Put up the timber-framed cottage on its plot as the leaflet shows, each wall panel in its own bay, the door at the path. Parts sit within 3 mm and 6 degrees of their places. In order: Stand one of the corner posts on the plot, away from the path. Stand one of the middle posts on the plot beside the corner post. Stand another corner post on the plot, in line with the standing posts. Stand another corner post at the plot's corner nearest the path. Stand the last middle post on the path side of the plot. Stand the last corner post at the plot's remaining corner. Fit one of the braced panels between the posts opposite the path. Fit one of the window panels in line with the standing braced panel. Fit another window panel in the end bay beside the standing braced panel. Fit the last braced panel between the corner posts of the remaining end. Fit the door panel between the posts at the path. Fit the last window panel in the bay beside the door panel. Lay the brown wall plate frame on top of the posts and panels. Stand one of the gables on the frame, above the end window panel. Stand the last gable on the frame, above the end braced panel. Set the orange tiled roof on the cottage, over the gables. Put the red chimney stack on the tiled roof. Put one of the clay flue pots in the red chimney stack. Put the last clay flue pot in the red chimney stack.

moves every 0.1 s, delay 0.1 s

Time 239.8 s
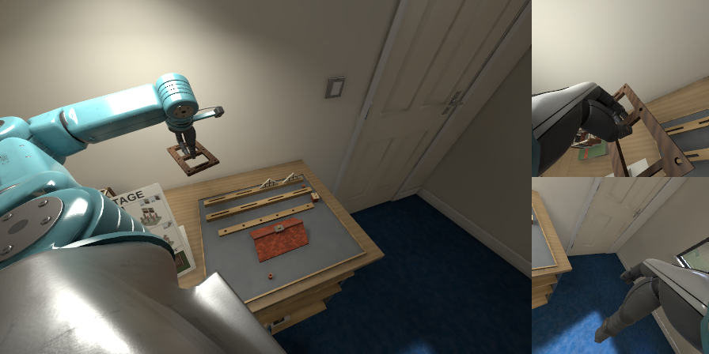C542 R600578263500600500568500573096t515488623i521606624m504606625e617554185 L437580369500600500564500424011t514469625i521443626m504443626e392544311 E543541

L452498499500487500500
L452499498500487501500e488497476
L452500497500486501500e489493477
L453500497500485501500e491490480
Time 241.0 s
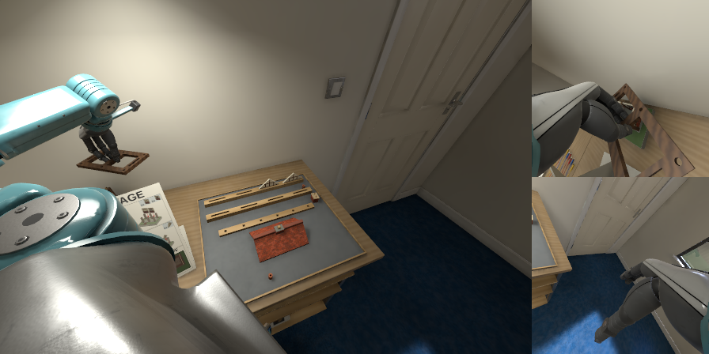C542 R600578263500600500568500573096t515488623i521606624m504606625e617554185 L376583365500600500597500478011t514469625i521443626m504443626e381541288 E543541

L455512493500484501500
L456514493500485501500
L456516493500485501500
L457518493500485501500
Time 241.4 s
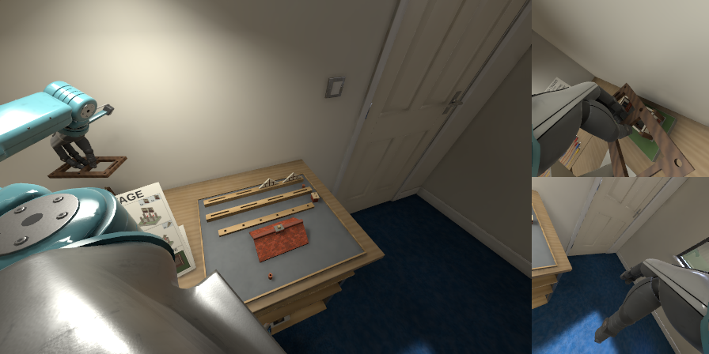C542 R600577263500600500568500573096t515488623i521606624m504606625e617554185 L356588362501600500600499501011t514469625i521443626m505443626e381541289 E543541

L459522493500486501500
L462526494501486500500
L466531495501488500500
L471535495500490501500
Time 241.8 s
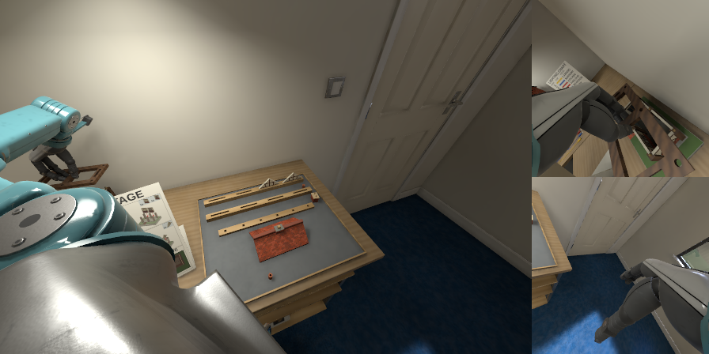C542 R600577263500600500568500573096t515488623i521606624m504606625e617554185 L338597359501600500597499523011t514469625i521443626m505443626e383543294 E543541

L480537497500493501500
L488536499500495501500
L495528500e508515510
L499518500
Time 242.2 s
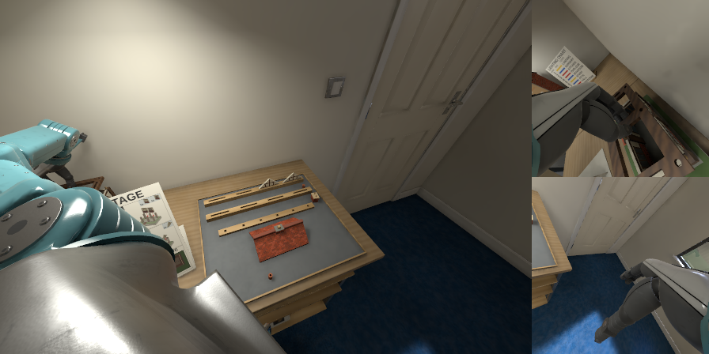C542 R600577263500600500568500573096t515488623i521606624m504606625e617554185 L329613357501600500594500534011t514469625i521443626m505443626e387549303 E543541

L500509500
hold
L501500501
hold
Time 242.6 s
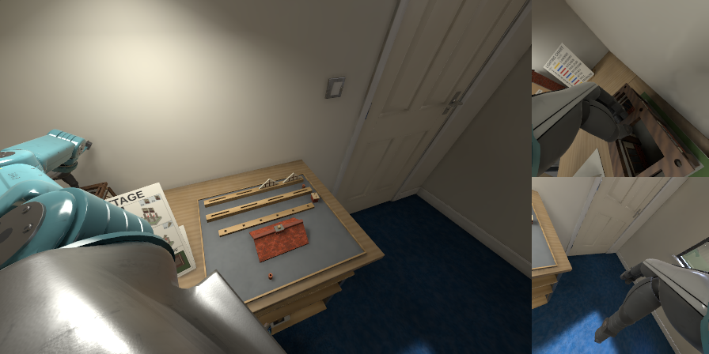C542 R600578263500600500568500573096t515488623i521606624m504606625e617554185 L328618357500600500594500534011t514469625i521443626m505443626e389552304 E543541

hold
hold
L500502500500500501500
L500504500500499502500
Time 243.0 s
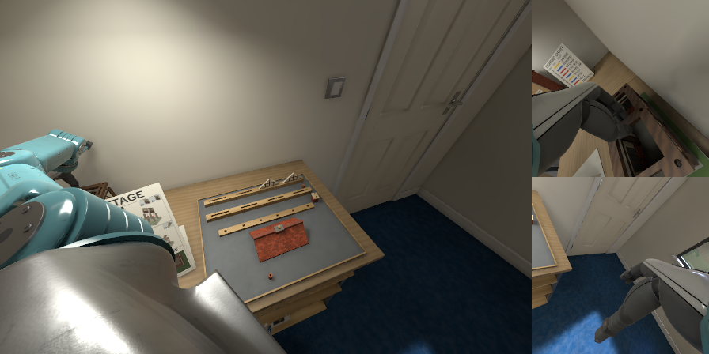C542 R600578263500600500568500573096t515488623i521606624m504606625e617554185 L328618357500600500594500534011t514469625i521443626m505443626e389552304 E543541

L500506500
L499507501
L500508500
L500507500
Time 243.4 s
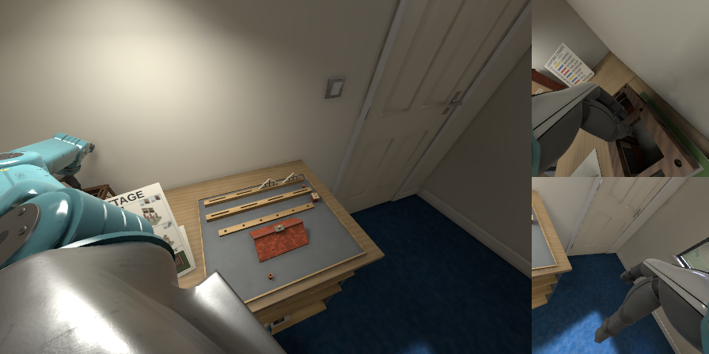C542 R600578263500600500568500573096t515488623i521606624m504606625e617554185 L328621357498600500594502535011t514469625i521443626m505443626e389553305 E543541

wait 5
Lt501492498i500504498m500503498
Lt499500500i500501500m500501500
Lt500501500i500499500m500499500
Lt500502500i500498500m500498500
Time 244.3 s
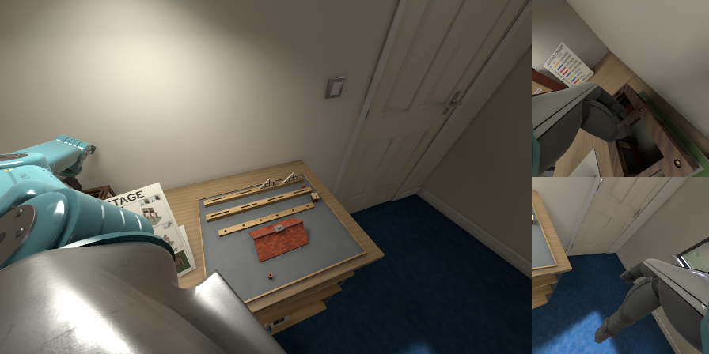C542 R600578263500600500568500573096t515488623i521606624m504606625e617554185 L328622357498600500594502535013t514470625i521443626m505442626e390554306 E543541

Lt500502500i500498500m500497500
Lt500502500i500497500m500497500
Lt501505500i500492500m500492500
Lt501502500
